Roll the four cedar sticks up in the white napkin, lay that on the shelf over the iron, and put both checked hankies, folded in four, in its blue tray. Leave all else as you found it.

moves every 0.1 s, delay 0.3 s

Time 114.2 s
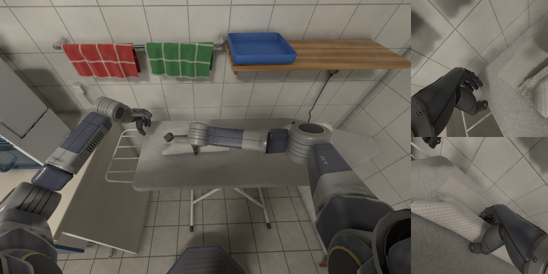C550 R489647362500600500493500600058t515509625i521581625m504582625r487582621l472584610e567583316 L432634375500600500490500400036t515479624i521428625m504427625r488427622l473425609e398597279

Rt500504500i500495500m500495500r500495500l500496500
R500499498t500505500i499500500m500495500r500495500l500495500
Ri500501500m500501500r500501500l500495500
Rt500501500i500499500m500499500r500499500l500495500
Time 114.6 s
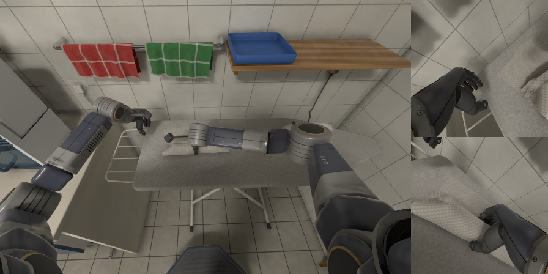C550 R489647361500600500493500600049t515512625i521576625m504576625r487576622l472578609e567583316 L432633375500600500490500400036t515479624i521428625m504427625r488427622l473425609e398597279

Rt500506499i500496499m500498499
Rt500512499i500492499m500495499
Rt500517498i500491499m500494499r500498500
Rl500499500
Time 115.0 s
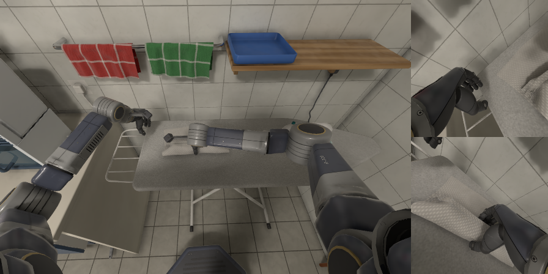C550 R489647361500600500493500600049t515512625i521576626m504576626r487576622l472572609e567583316 L432633375500600500490500400036t515479624i521428625m504427625r488427622l473425609e398597279

Ri500491499
Rt501517498m501494499r500497499l501498500
hold
Ri499491498
Rr500498500
Rt500512498i500496499m500498499r500502500l499504501
R501499500t499503499i500505500m500506499r500508500l500510501
R501499501t499496500i500511500m500511500r501509500l500517500
R501499502t499494500i500511500m500511500r500509500l501512499
R500499502t500493500m500507500l501506499
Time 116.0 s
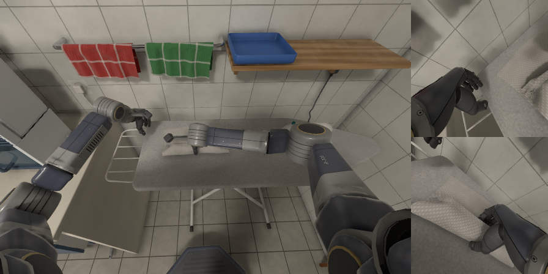C550 R489647361500600500493500600047t516512625i521574625m504575626r487575622l473570610e567583316 L432633375500600500490500400036t515479624i521428625m504427625r488427622l473425609e398597279

R500499501t500497500i500503500m500502500r500503500l500504499
hold
hold
Ri500499500
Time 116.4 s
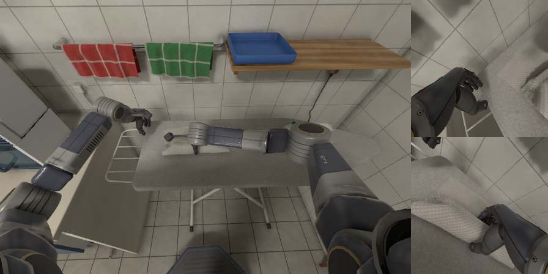C550 R488647362500600500492500600064t515508624i521586625m504586625r487586622l473586610e567583316 L432633375500600500490500400036t515479624i521428625m504427625r488427622l473425609e398597279

hold
hold
hold
R501500499
R502500499
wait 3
R501494498
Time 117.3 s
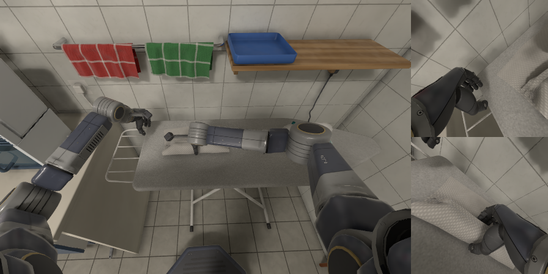C550 R489647362500600500493500600065t515507624i521586625m504586626r488587622l473589609e567583316 L432634375500600500490500400036t515479624i521428625m504427625r488427622l473425609e398597279

R501489497
R500488498
R500488499
R501488501
R501489503
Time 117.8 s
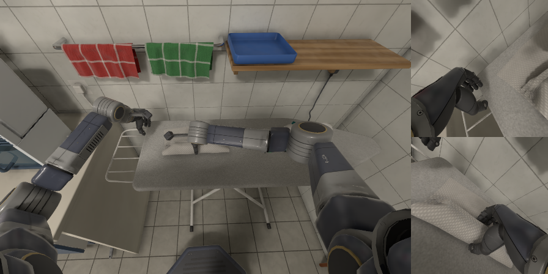C550 R489645362500600500493500600065t515507624i521586625m504586626r488587622l473589609e567582316 L432634375500600500490500400036t515479624i521428625m504427625r488427622l473425609e398597278

R500491505
R500493507
R500496510e496502500
R500499512e495502500
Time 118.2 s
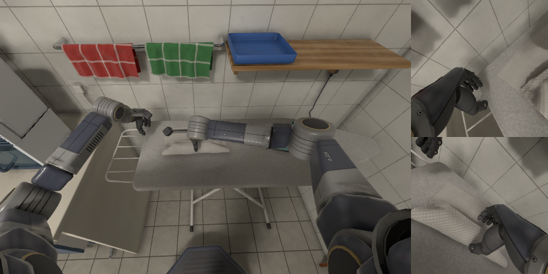C550 R489640363500600500493500600065t515507624i521586625m504586626r488587622l473589609e567579317 L432633375500600500490500400036t515479624i521428625m504427625r488427622l473425609e398597279

R500501508
R500501503
R500503500
R501504499
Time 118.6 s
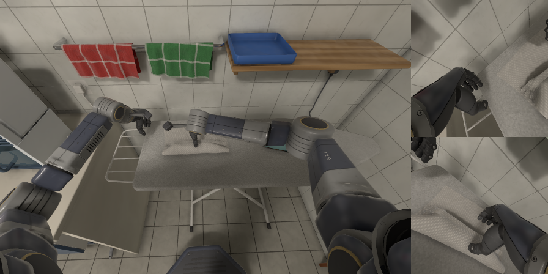C550 R488639367500600499493501600065t515507624i521586625m504586626r488587622l473589609e566579317 L432634375500600500490500400036t515479624i521428625m504427625r488427622l473425609e398597278

R501502499
hold
hold
R501499502t500501500
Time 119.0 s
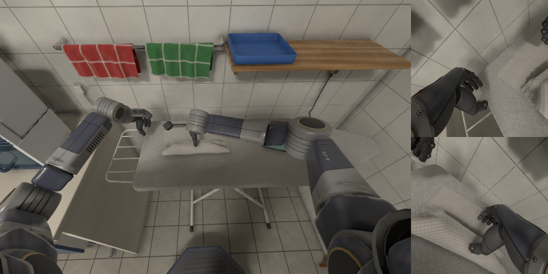C550 R488640368500600500492500600064t515507624i521586625m504586626r488587622l473589609e565579317 L432634375500600500490500400036t515479624i521428625m504427625r488427622l473425609e398597278

R501499504
R500499504
R500499504
R501500505
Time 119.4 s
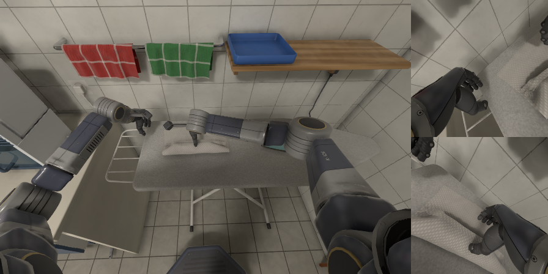C550 R488640369500600500493500600064t515507624i521586625m504586626r488587622l473589609e565579317 L432634375500600500490500400036t515479624i521428625m504427625r488427622l473425609e398597279

R501500505
R500499504
R500499504
hold
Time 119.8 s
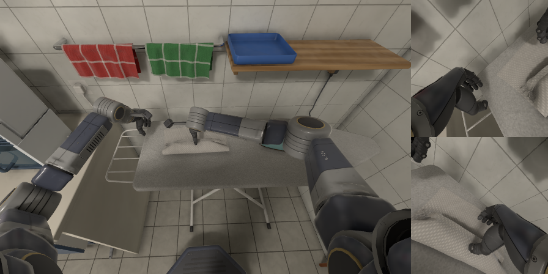C550 R488640372500600500493500600065t515506624i521586625m504586626r488587622l473589609e564579317 L432634375500600500490500400036t515479624i521428625m504427625r488427622l473425609e398597279

Rt500502500
R501500499
R501500499
hold
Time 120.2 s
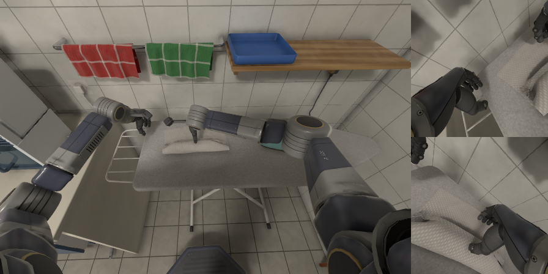C550 R488640373500600500493500600064t515507624i521586625m504586626r488587622l473589609e563579318 L432634375500600500490500400036t515479624i521428625m504427625r488427622l473425609e398597278

hold
R501498499
R501496499
R501497502t501500500
R500500504t500499500
R500501505
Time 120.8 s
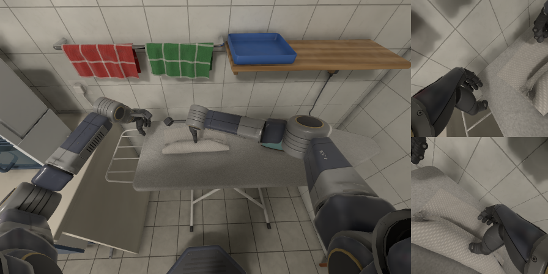C550 R488640373500600500493500600063t515508624i521586625m504586626r488587622l473589609e563579318 L432634375500600500490500400036t515479624i521428625m504427625r488427622l473425609e398597278

R500501505
R500502504
R501503503
R501504502
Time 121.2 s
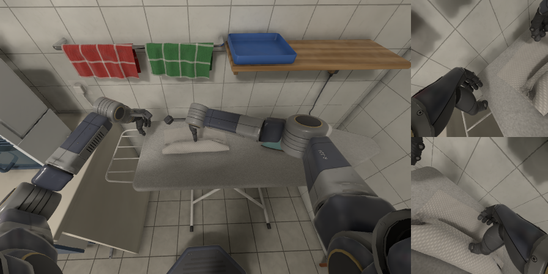C550 R488640376500600500493500600064t515508624i521586625m504586626r488587622l473589609e563578318 L432634375500600500490500400036t515479624i521428625m504427625r488427622l473425609e398597278

R501505502
R501506502
R501506502
R501506501t499497500
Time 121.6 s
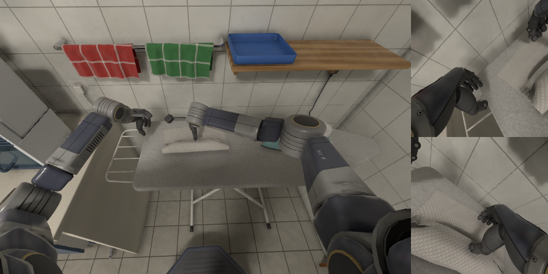C550 R488641378500600500493500600063t515508624i521586625m504586626r488587622l473589609e561578318 L432634375500600500490500400036t515479624i521428625m504427625r488427622l473425609e398597279

R501506501
R501506502t499496500
R501506503t499495500
R501507504
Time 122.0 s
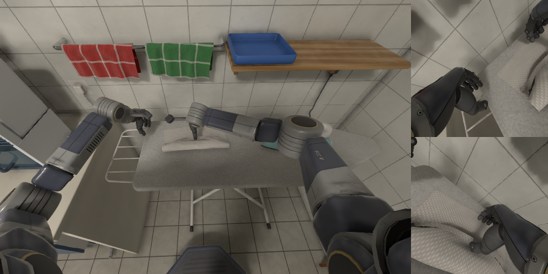C550 R487643379500600500493500600062t515510624i521586625m504586626r488587622l473589609e560579318 L432634375500600500490500400036t515479624i521428625m504427625r488427622l473425609e398597278

R501508504
R500507504
R501507505
R501508505t501503501
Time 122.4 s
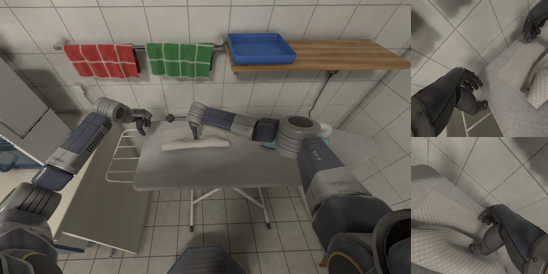C550 R487644382500600499493501600067t515505624i521586625m504586626r488587622l473589609e559579318 L432634375500600500490500400036t515479624i521428625m504427625r488427622l473425609e398597279

R502508505t501505501
R502509505t501508501
R502509505t501510501
R502509504t502513501
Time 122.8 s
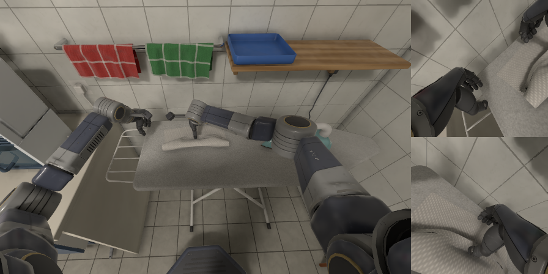C550 R487644385500600498492502600071t514500624i521586625m504586626r488587622l473589609e557579319 L432634376500600500490500400036t515479624i521428625m504427625r488427622l473425609e398597279

Rt502515501
Rt502517501
Rt502518500
Rt503520500
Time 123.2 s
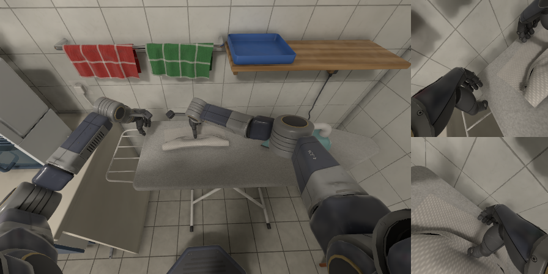C550 R486645387500600497492502600073t514498624i521586625m504586626r488587622l473589609e555579319 L432634376500600500490500400036t515479624i521428625m504427625r488427622l473425609e398597280

Rt503520500
Rt501507500
Rt499494501
Rt499490501
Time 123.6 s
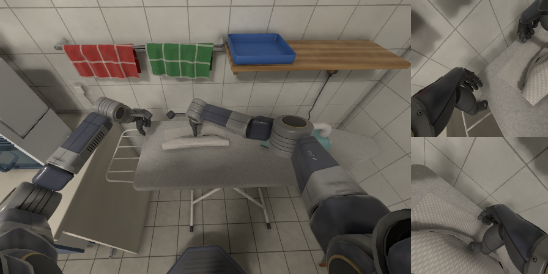C550 R487647386500600498493502600057t516514624i521586625m504586626r488587622l473589609e555579319 L432634376500600500490500400036t515479624i521428625m504427625r488427622l473425609e398597279

Rt499491500
hold
Rt500496500
Rt500497500
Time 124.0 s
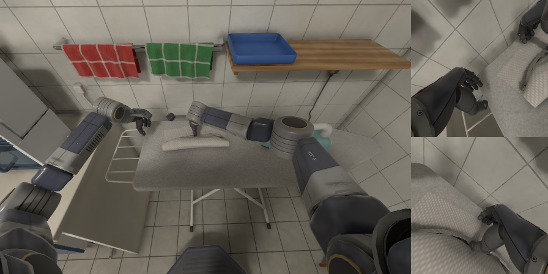C550 R487647386500600500493500600060t515511625i521586625m504586626r488587622l473589609e555580318 L432634375500600500490500400036t515479624i521428625m504427625r488427622l473425609e398597278

hold
hold
Rt500499499
hold
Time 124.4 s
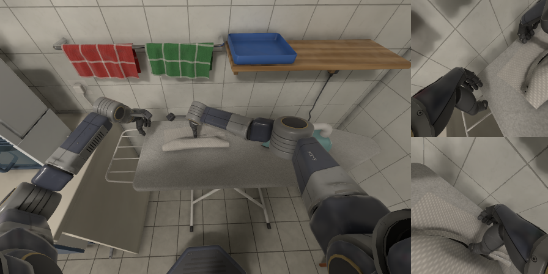C550 R487647386500600500493500600064t515507625i521586625m504586626r488587622l473589609e555580318 L432634375500600500490500400036t515479624i521428625m504427625r488427622l473425609e398597278

hold
hold
R501492499t500507501i500495500m500495500r500495500l500495500
R501485498t500513501i500488500m500488500r500488500l500488500
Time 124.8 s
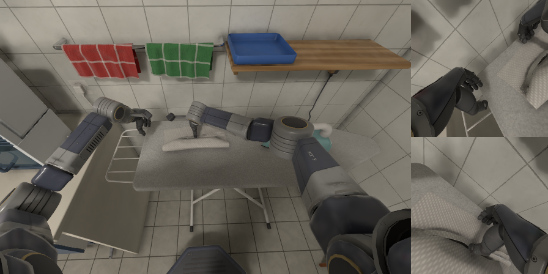C550 R487647386500600500493500600065t515506624i521586625m504586626r488587622l473589609e555580318 L432634375500600500490500400036t515479624i521428625m504427625r488427622l473425609e398597278

R501483498t500506501i500498500m500499500r500495500l500495500
R501484498t500501500i500498500m500498500r500498500l500499500
R501486497t500503500i500496500m500496500r500497500l500497500
R503489496t500503500i500495500m500495500
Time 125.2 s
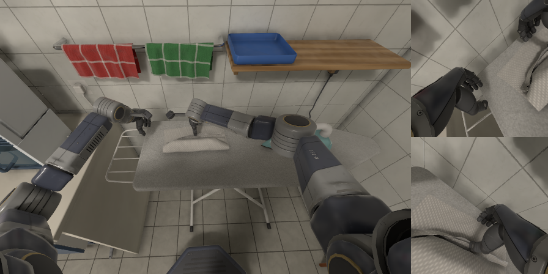C550 R487643386500600500493500600049t515514625i521578626m504579626r488579622l473580609e556578318 L432634375500600500490500400036t515479624i521428625m504427625r488427622l473425609e398597278

R509491495500499500500t500504500i500496500m500495500e510501499
R518491494500498500500t500504499i500497499m500498499
R528492493500498500500t500510498i500494499m500497499
R535493492500498500500t500501500i500501500m499500500
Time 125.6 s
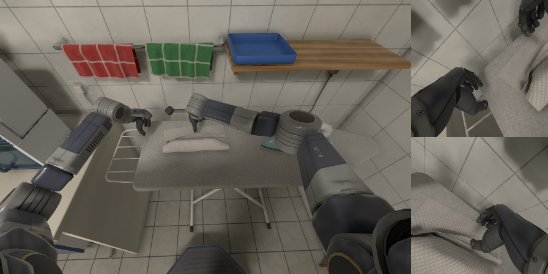C550 R488637385500600500492500600044t515517625i521575626m504576626r488576622l473577609e558576319 L432634375500600500490500400036t515479624i521428625m504427625r488427622l473425609e398597278

R536495492500497500500i500502500m500501500
R533497492
R527499493500498500500i500501500
R521500493
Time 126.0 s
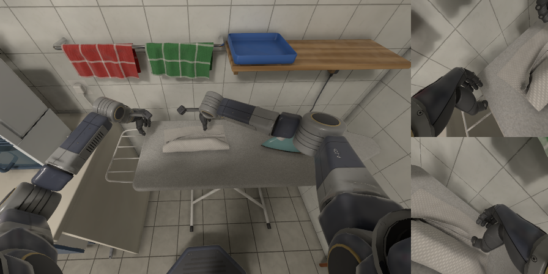C550 R500634382500600500489500599036t515522624i521573625m504574625r488575622l473577609e570576317 L432634375500600500490500400036t515479624i521428625m504427625r488427622l473425609e398597278

R518502494
R516503495499499500500e512507492
R514504495e510507493
R512505495
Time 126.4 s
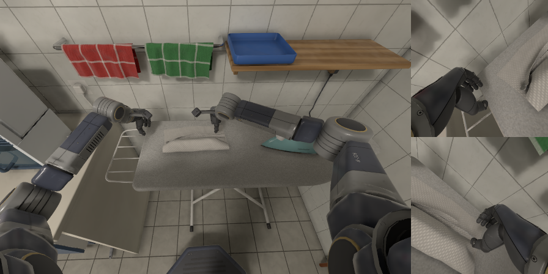C550 R511634380500600500486500599040t515520625i521575625m504575625r488575622l473577609e582575313 L432634375500600500490500400036t515479624i521428625m504427625r488427622l473425609e398597278

R507503496
hold
hold
hold
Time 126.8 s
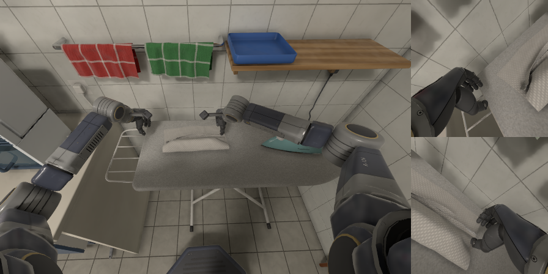C550 R517636378500600500486500599040t515520625i521575625m504575625r488575622l473577609e588577310 L432633375500600500490500400036t515479624i521428625m504427625r488427622l473425609e397597279

R501501499t500504500i500496500m500496500r500495500l500495500 L512500494500499500500
R501502499 L524500490500498500500
R502503498t500504500i500496500m500496500 L528500489500498500500e506503503
R502503498t500503499i500499500m499500500 L526501489500498500500e506502504
R501504498t500508499i500497500m500499500 L524503489500498500500e507504504
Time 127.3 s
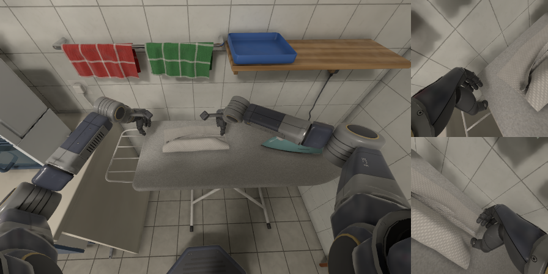C550 R517636378500600500486500599038t515520625i521574625m504574625r488574622l472576609e588578309 L434634374500600500491500400036t515479624i521428625m504427625r488427622l473425609e398597278

R501504498499500500500t500502500i500499500m500500501 L521503491500497500500
R501504499t500505499i500497500m500498500 L518504492
R500504499t500496500i500501500 L517504493500498500500
R500505498m500499500 L513504494500497500500
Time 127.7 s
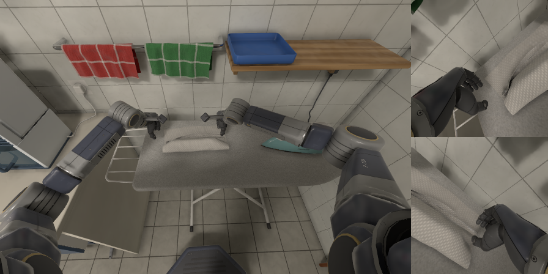C550 R517638378500600500486500599029t515526624i521570625m504571625r488570622l472572609e588579309 L445635370500600500494500400036t515479624i521428625m504427625r488427622l473425609e400600279

R501505498i500501500 L510504495
R501505499t500498501 L508505496500499500500
R500505499 L506507496500499500500
R500506499 L505508497
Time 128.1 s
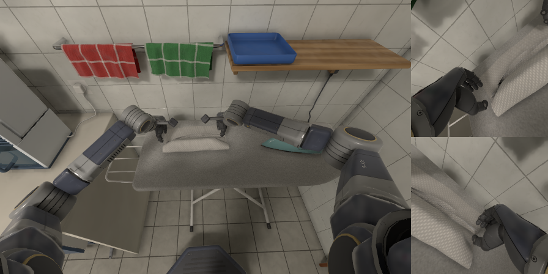C550 R518640377500600499486501599028t515526624i521569625m504569625r488570622l472572609e588579309 L453637367500600500498500400036t515479624i521428625m504427625r488427622l473425609e404602280

R500507499 L504509497
R500507499 L504511497
R500507499 L503512498500499500500
R500508499 L502513498e502502499
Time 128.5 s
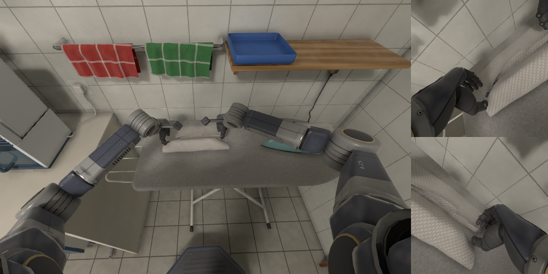C550 R518643377500600499486501599030t515524625i521569625m504569625r488570622l472572609e588581308 L456640366500600500500500400036t515479624i521428625m504427625r488427622l473425609e405604280

R500508499 L502512498
R500505499 L500507499
L500502499
hold
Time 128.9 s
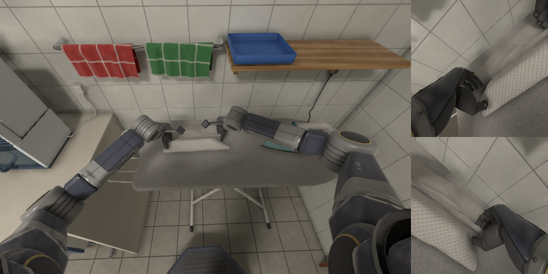C550 R518647377500600499486501599030t515524625i521569625m504569625r488570622l472572609e587582308 L457645366500600500500500400036t515479624i521428625m504427625r488427622l473425609e406606279

hold
hold
hold
hold
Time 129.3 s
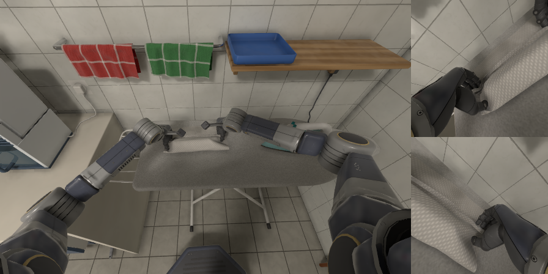C550 R518648378500600499486501599030t515524625i521569625m504569625r488570622l472572609e587583308 L457648366500600500500500400036t515479624i521428625m504427625r488427622l473425609e407606279

hold
R500500500t500503499m500499500r500498500l500498500 Lt500498500i500501500m500502500r500503500l500502500
R500500501t500506499i500496500m500495500r500495500l500495500 L501499500t500495500i500505500m500505500r500506500l500505500
R500500501t500505500r500495500 L501500501t500495500m500505500l500505500
R500500501i500497500m500495500r500495500l500495500 L501500501t500495500i500505500m500505500r500506500l500505500
R500500501t500503500i500496500m500495500r500495500l500495500 Lt500496500i500505500m500505500r500506500l500505500
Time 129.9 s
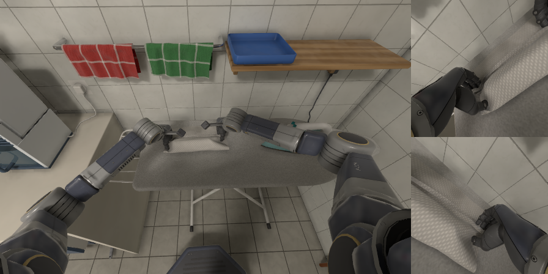C550 R518648378500600499486501599028t515526624i521568625m504568625r488569622l472571609e587583308 L457647366500600500500500400034t515478624i521428625m504428625r488429622l473426609e407606279

R500500501t500504500m500495500r500495500l500495500 L500499500t500496500i500505500m500505500r500506500l500505500
Ri500496500m500495500r500494500l500495500 L500499501t500496500i500505500m500505500r500506499l500505500
R500500501t500504500i500496500m500495500r500494500l500495500 Lt500496500i500505500m500505500r500506499l500505500
R500500501t499504500i500496500m500495500r500494500l500494500 L501500500t500496500i500505500m500505500r500505500l500505500
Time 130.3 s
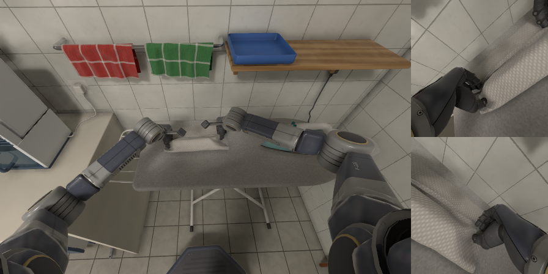C550 R518648379500600499486501599017t515530624i521564625m504562625r488562622l472564609e586583309 L458648366500600500500500400022t515472624i521435625m504435625r488437622l472433609e407606279

R500500501t499504500i500496500m500495500r500494500l500494500 L501500500t500495500i500505500m500505500r500504500l500505500
Rt500505500i500496500m500495500r500494500l500494500 Lt500495500i500505500m500506500r500505500l500505500
Rt500505500i500496500m500495500r500494500l501494500 Lt500495500i500505500m500506500r500505500l500505500
Rt500505500i500496500m500495500r500495499l501494500 Lt499494500i500506500m500506500r500505500l500505500
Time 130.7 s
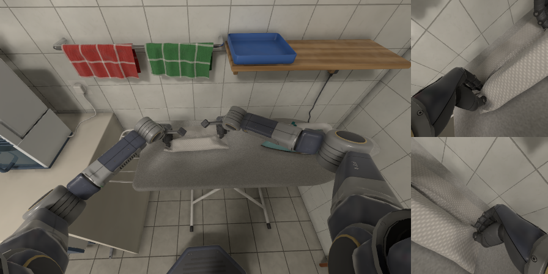C550 R518648380500600499486501599008t515535624i521559625m504556625r488555622l472557609e586583309 L458648367500600500500500400011t515467625i521441625m504441626r488444622l472439609e407606280

Rt500505500i500495500m500495500 Lt499494500i500506500m500506500r500505500l500505500
Rt500506500i500495500 Lt500493499i500507498m500507499l500505500
Rt500508499i500494499m500496499r500499500 Lt500492499i500506498m500504498l501505500
Rt500503499i500493499m500498499 Lt501483495i499509497m501506497
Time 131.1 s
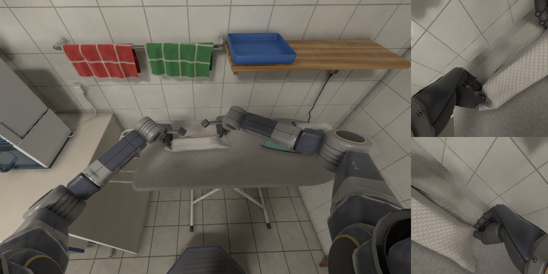C550 R517648380500600499486501599000t515539625i521555625m504550626r488548622l473550610e585582309 L458647367500600500500500400001t515463625i521446626m504447626r488450622l472446609e408606280

Rt500511496i499494498m501495498 Lt503471489i498513495m501508496
Rt502522492i498489496m501492497 Lt504464483i498517492m501510494
Rt503533486i498485493m501490495 Lt504465484
Rt504535484i498484492m501490494 Li499519492m501510495
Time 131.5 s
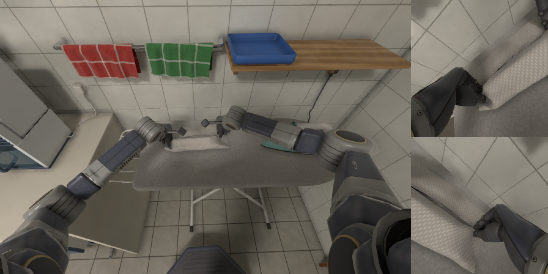C550 R517648380500600499486501599000t515538626i522552626m503550626r488547621l473549609e585582309 L458647367500600500500500400000t514464626i521449626m504449626r488453622l473451609e408606280

Rt504535484
Rt504535485i497484493
R501499498i494486494 L500499499
R502495496501500500500i495485493 L500495498501500500500
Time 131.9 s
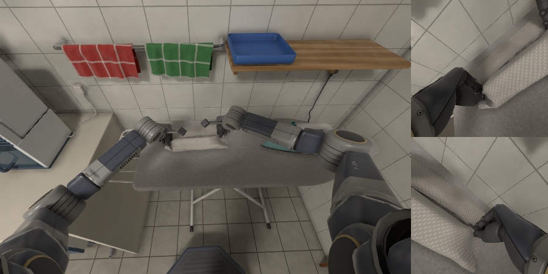C550 R517648380500600499486501599000t515540626i524550626m503548626r488547621l473549609e585582309 L458647367500600500500500400000t514461625i521448626m503450626r488453622l473452609e408606280

R502491495502500500500 L500491498502500500500
R501488494502500500500 L500489497502500500500
R501488494502500500500i497483492 L500488496502500500500
R501488494503500500500 L500489496502499500500
